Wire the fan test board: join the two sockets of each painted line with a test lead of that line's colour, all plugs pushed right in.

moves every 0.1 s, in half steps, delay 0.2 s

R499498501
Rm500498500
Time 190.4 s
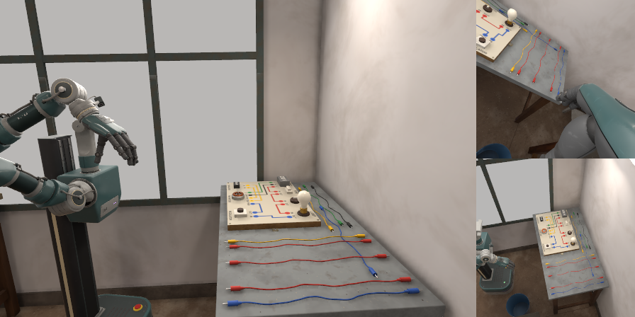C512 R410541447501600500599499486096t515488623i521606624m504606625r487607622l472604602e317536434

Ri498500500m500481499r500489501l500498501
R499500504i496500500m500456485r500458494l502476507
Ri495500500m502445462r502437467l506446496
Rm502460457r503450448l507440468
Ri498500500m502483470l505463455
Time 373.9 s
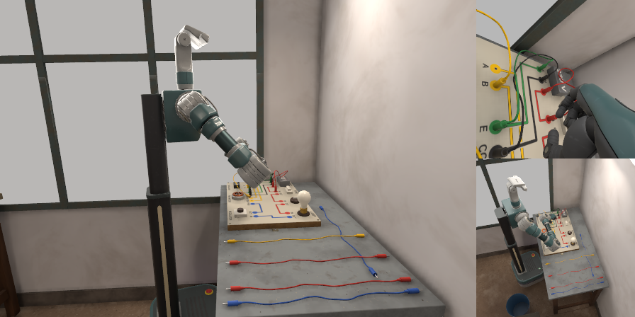C512 R527601590531595493554488583009t517530607i518565608m507543574r490540566l479539560e514564491

R522512446471474464500
R514512463478480473500
R510510476486488483500
R504506490
R500502497497498497500
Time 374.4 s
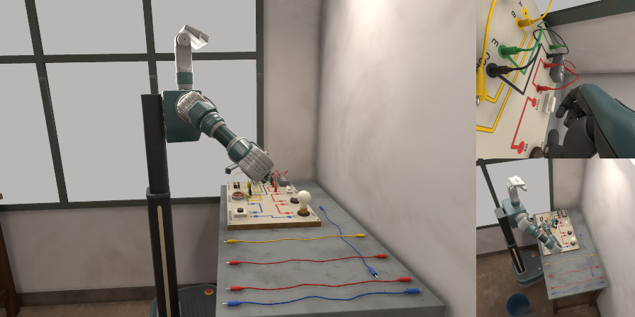C512 R535603573565575484526498596009t517530607i518565608m507543574r490540566l479539560e514555477

hold
hold
R490502504504504507500
R483506506509506514500
R469512509514510522500
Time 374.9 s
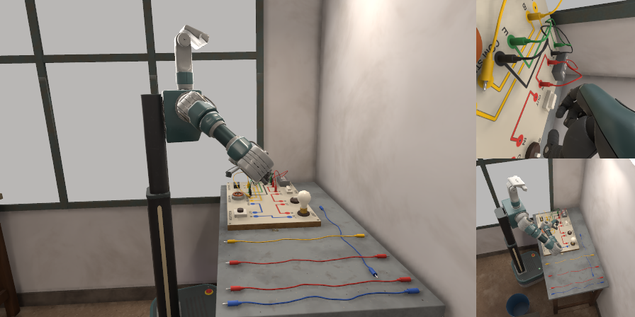C512 R536603571568572483524500597009t517530607i518565608m507543574r490540566l479539560e514554476

R459520511517514531500
R445528514520522539500
R437534517519528544500e483526512
R437534517515530539500
R445530516508528532500
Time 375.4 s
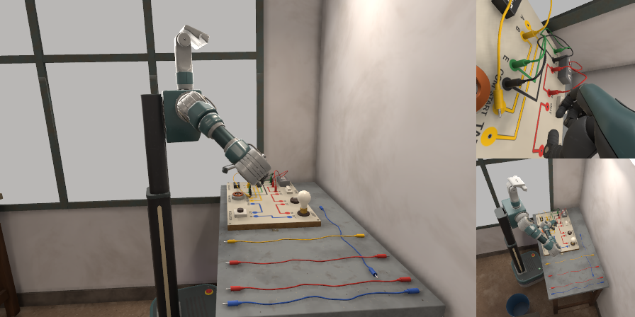C512 R527608573548587487536495593009t517530607i518565608m507543574r490540566l479539560e511557476

R458522512503524523500
R470512508502518513500
R483506503
R493502502500502503500
hold
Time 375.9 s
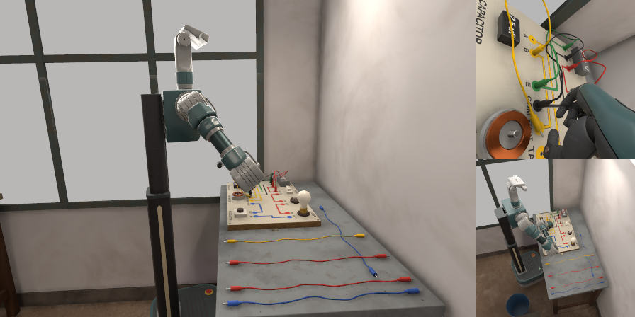C512 R513615577521597486557500582009t517530607i518565608m507543574r490540566l479539560e506565482

hold
R499508501499500499500t500498500i500502500
R499520501
R499528501500500497500t500498500
R499530501
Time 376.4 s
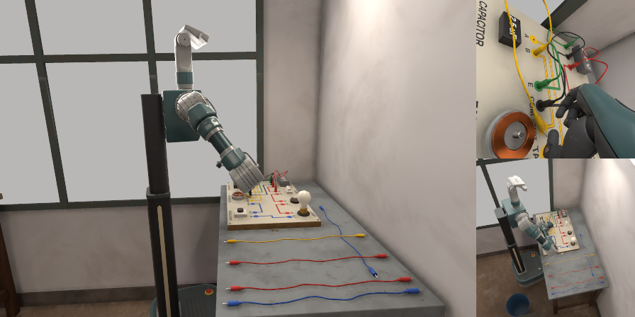C512 R513616577519597486558500582010t517529607i518565608m507543574r490540566l479539560e506566482

R499530501
R499526501
R497520500
R497514500i500499500
R497508500
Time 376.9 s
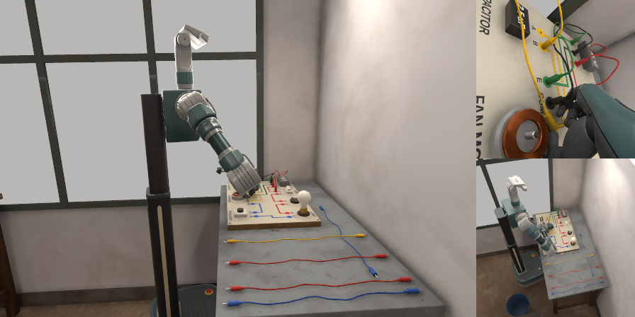C512 R513624577520597486558500582012t517528607i517567608m507543575r490540566l479539560e504568482

hold
hold
R497504500496500501500t500505500i500495501e509496503
R497502500
hold
Ri501495500
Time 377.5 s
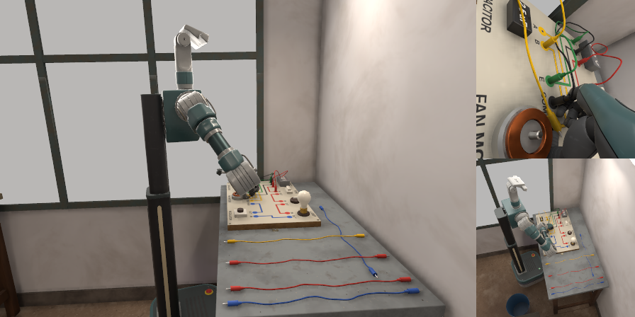C512 R513625577520597486558500582011t517528607i517566608m507543575r490540566l479539560e504568482

Ri501495500
Rt501502500i501495500
Rt501503500i500499500
Rt500502498i500497498m500500499r500500499l500500499
Rt501506497i501493497m500500497r500500497l500500497
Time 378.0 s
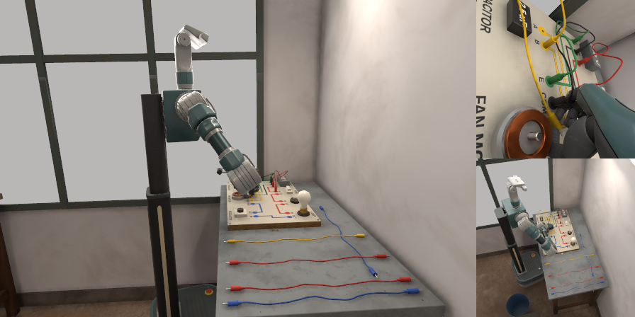C512 R513624577520597486558500581004t517533607i518560608m507543575r490540566l479539560e504568483

Rt501508495i502490495l501500497
Rt501508496m500500497r500500497
Rm500500497r500500497l501501497
Rm500500497r500500497
R499502499i501492497m500500497r500500497l500500498
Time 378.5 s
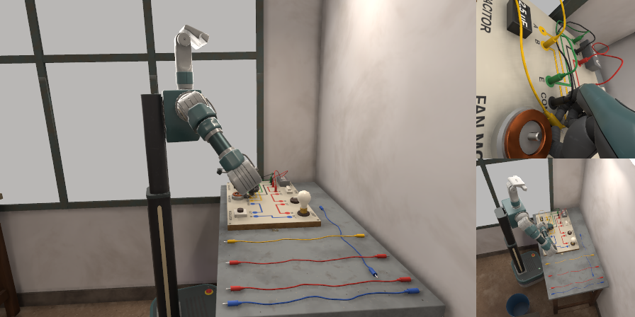C512 R513625577520597485558501581001t517535605i519558607m507544571r490540563l479539557e504568483

R504498499t501508496m500500497r500500497l500500498
R516496498
R533496501i501491496m500500497r500501498l500501498
R541498504t501506497i501494497m500500497r500501498
R533502504t501504499i501496499
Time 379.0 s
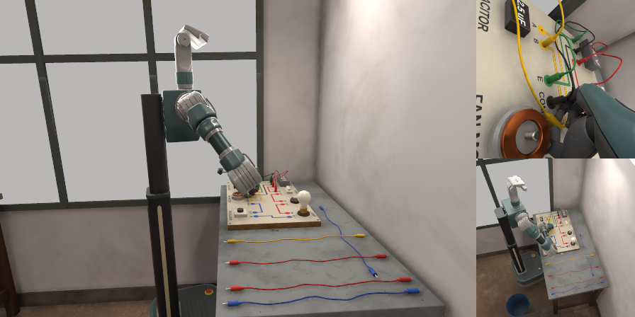C512 R514624577519597485558501581001t517535606i519557607m507544567r491540559l479540553e505567482

R520504503m500501498r499501499l500501499
R507502501
Rt501505498i500495498r499502499
Rt501506497
Rt501507497i501494497
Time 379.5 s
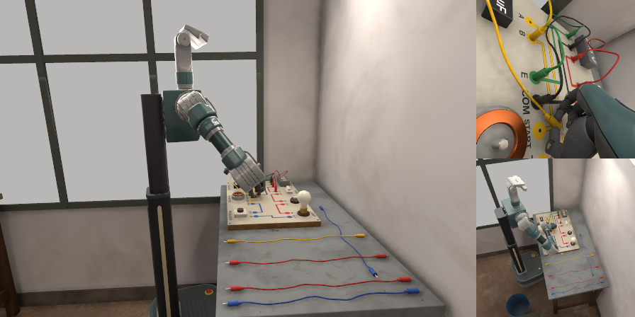C512 R522624577520597485558501582001t517534606i519557608m507545563r490542557l478541551e507565483

Rt501506497i501495497
Rt500502499i500498499
R499502501t500499500i500501500r500499500
Rt500498500i500501500
Rt501497500i500502500
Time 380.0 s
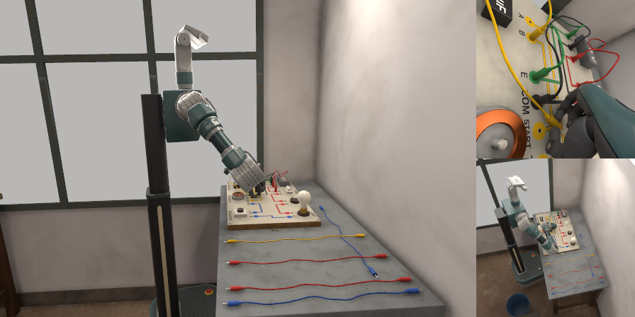C512 R522625577520597485558501582001t517534606i519557607m507545563r490543556l478541551e507565483

Rt501497500i500503500
Rt500495501i499507500m500500502r500500501l500499501
Ri499507501m500499506r500498503l501498503
Rt500499500i498506501r500499506l500498505
Rt501501500i499504501m499500506r500499504
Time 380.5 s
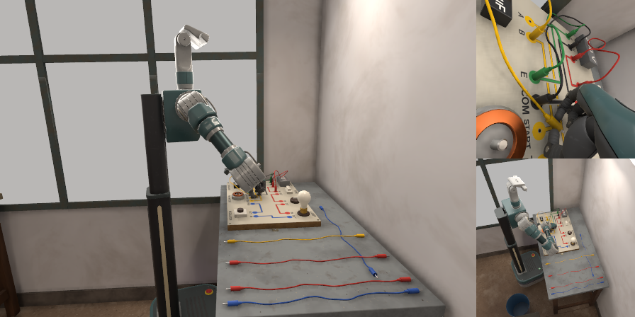C512 R522625577520597485558501581008t517530606i518561607m507545563r490542557l478541551e507565483

Ri500502501m499500506r500500506l500500505
Rt501503499i501497500m500500504r500500504l501500503
Rt501505498i501494499m500500499r500501500l501501500
Rt500506498i501493498m500500497r500500497l501501497
Rt499498501i499502501m500500502r500500502l500500501
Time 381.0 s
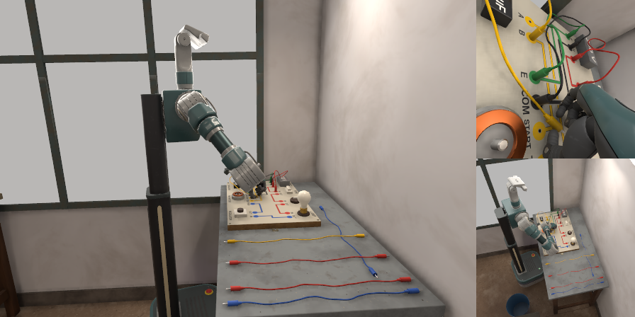C512 R522625577520597485558501581010t518530606i518565607m506544573r490540565l478539559e507565483

Rm500500502r500500502l500500502
Ri499505502m500500502r500500502
Rt500498500m500500501r500500501l500500501
R499494501i499503501
R499486501m500500501
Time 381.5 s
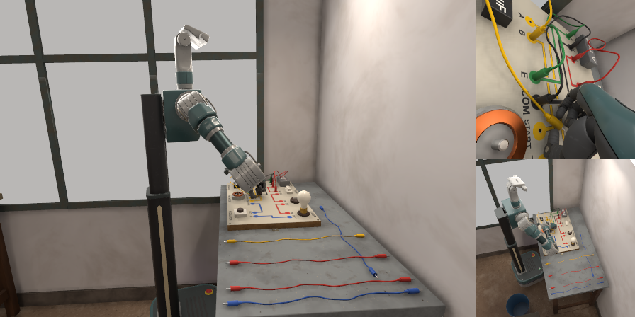C512 R522625577520597485558501582008t517530606i518563607m506544573r490541565l478540559e507565483

R497472503496502499500i500501500
R494462503489504495500i500499500
R492462509481508485500e518510542
R489468511476510476500
R487478513474512469500i500499500
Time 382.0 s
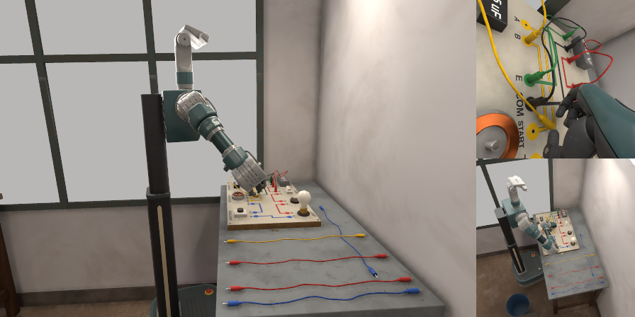C512 R522620577521596482559503581010t517529606i517566608m506543574r490540566l478539559e508565484

R487490510475510465500
R490500507481508468500
R493504504490504476500
R496504501496502487500
hold
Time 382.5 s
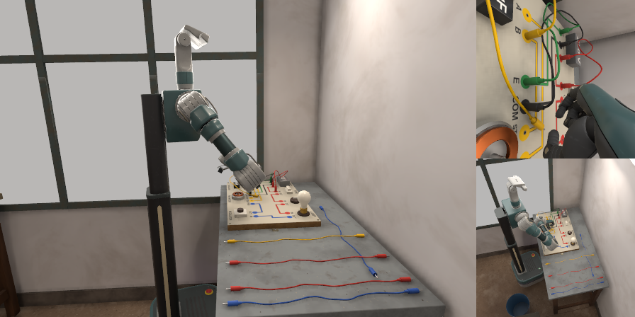C512 R520615579541582461567502574010t517529606i517565608m506543574r490540566l478539559e509572500

hold
hold
R496506501501492504500
R496516501504486507500
R496526499507480510500
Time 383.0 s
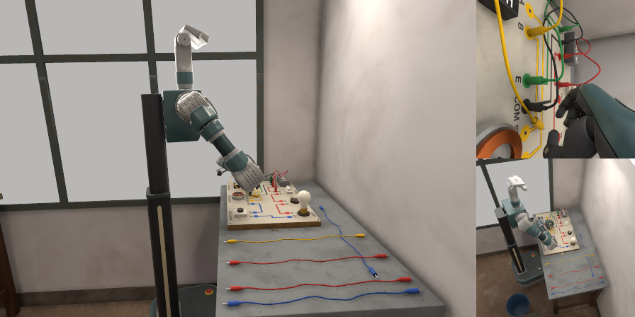C512 R520615579545579459567500574010t517529606i517565608m506543574r490540566l478539559e508573502

R496532499509478511500
R496530499506486508500
R497526500501494504500e503494489
R497522503501498501500e503498497
R499516501
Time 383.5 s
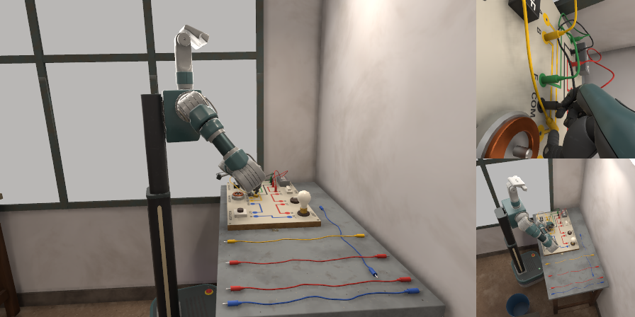C512 R520622579544585470556501583010t517529606i517565608m506543574r490540566l478539559e509570494

hold
hold
R497504500t500502501i500498501
R497502500497500500500t500504501i500496501
hold
Rt501504500i501495500
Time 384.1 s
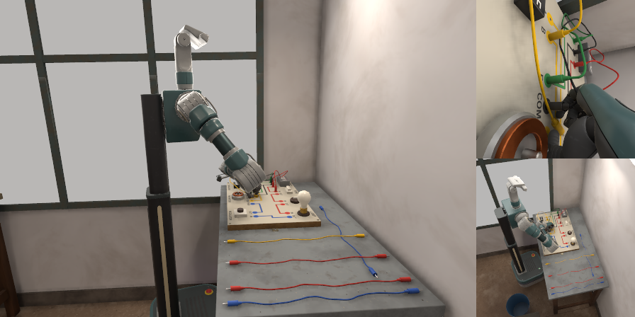C512 R520624579544585471555500583009t517529606i518564607m506543574r490540566l478539559e509570494

Ri501495500
Ri501495500
Rt501498500i499500500
Rt500502498i500496498m500500499r500500499l501500499
Rt501506497i501493497m500500497r500500497l501500497
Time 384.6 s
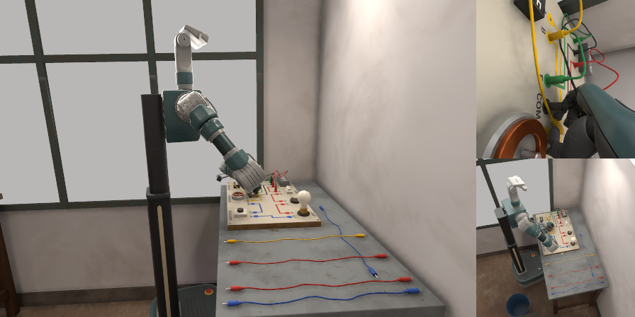C512 R520624579544585471555500584002t517534607i519559608m506543574r490540566l478539559e509570494

Rt501509496i502491496
R497500500t501510495i502489495m500500497r500500497l501500497
R497496500t502517490i503483490m500500497r500500497l500500498
R499488499499502501500t503520488i504481487m500500497l500500498
R501472499499504504500t503519489i504482488m500500497r500500497l500500498
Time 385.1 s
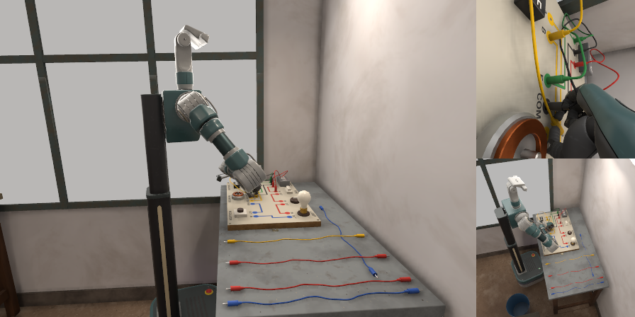C512 R520624579544585471555500584001t518535606i519558607m506543571r490540563l479539556e509570494

R506458500502508510500t501515492i502485491m500500497l501501498
R514446503503514520500t501510495i502489494m500500497r500501497l500501498
R525438502506520531500i502490495m500500497r500501497l500501498
R535432501512524542500i501490494m500500497l500501498e530466487
R540430499519524552500m500501498r500501498e529458476
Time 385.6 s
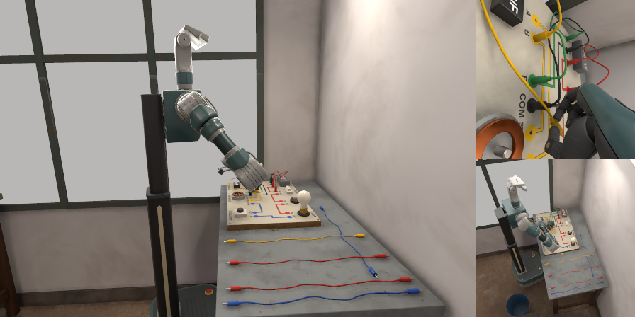C512 R521616579535588469560504580001t518535606i519557608m506544566r490540559l479540553e511568494

R541426498528518555500
R540428497538514553500
R527436495546508550500r499502500
R508452491552504547500t501512494i503488493m500501500
R484478490554500544500t500511494i502489493
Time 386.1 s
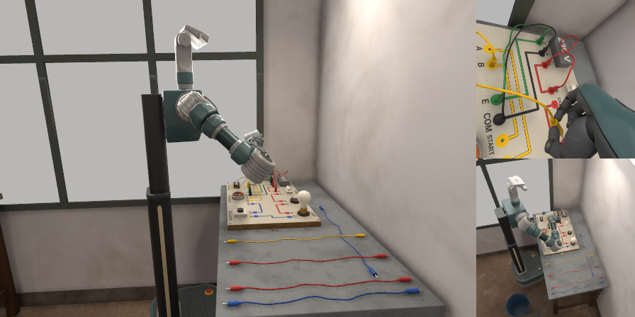C512 R529600579493598482568517571001t518535606i519557608m506544563r490542556l479541551e516558486

R462508491556502543500t501512493i499488492
R439542491556506540500t503514493i497487491
R428566491553510537500t504516492i501484489
R433576494546514530500t504517490i502482487
R448578497536516524500t504519488i504480485
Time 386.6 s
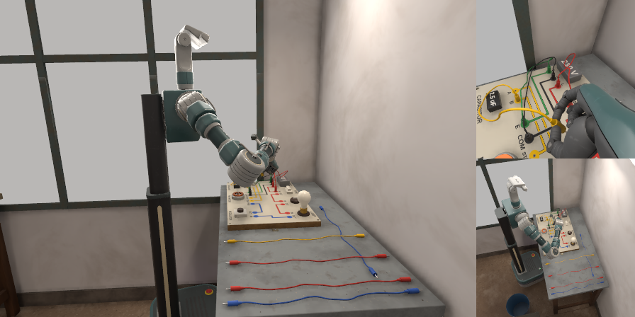C512 R524595578452582533565508575000t516536605i520557608m506545563r490543556l478541551e503556467

R463568501521512515500
R477554503511508508500
R489532503506504503500t504518490i504482487r500500499l500501500
R494518500t504513493i503485490m500500499l500501499
R497506503t503509496i502489493m500500498r500501498
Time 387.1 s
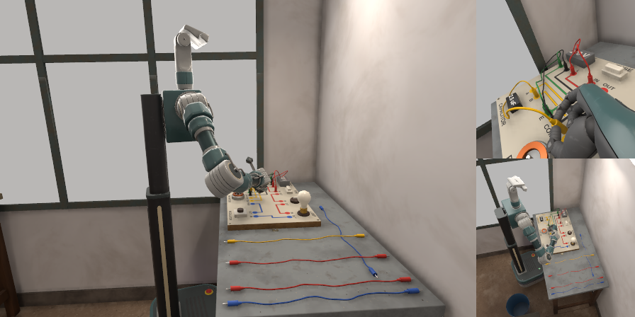C512 R512612578444559558572501569000t516536606i519557608m506545563r490543556l478541551e487563462

R497502503t503508496i502490494m500500499r500500499
hold
Rm500500501
hold
hold
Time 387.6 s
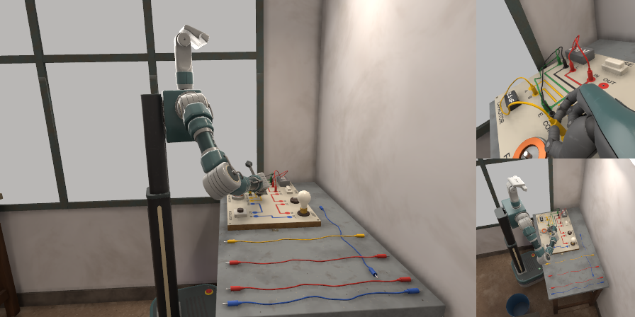C512 R512615578444559559573500568001t518535606i518557608m506545562r490543555l478542550e486564463

hold
hold
hold
hold
R500504506
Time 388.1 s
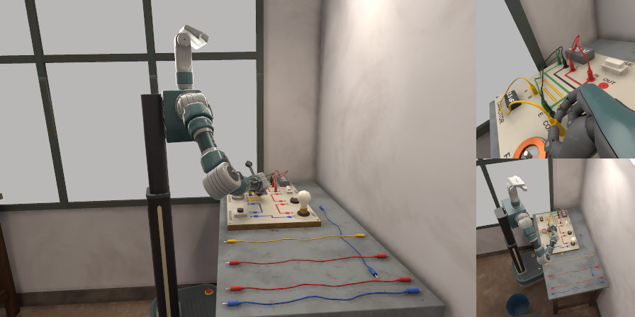C512 R512615578444559559573501569001t519535606i518557608m506545562r490543555l478542550e486564463

R502508510
R500510511t500508496i502491494r500500501l500500501
R499508507501500499500
R497506506
R497506503
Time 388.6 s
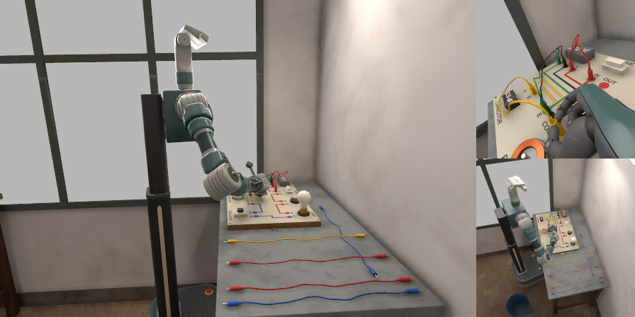C512 R512616579444559559573501569001t519535606i518557608m506545562r490543555l478542550e486566464

R497504503
R499504501
hold
hold
hold
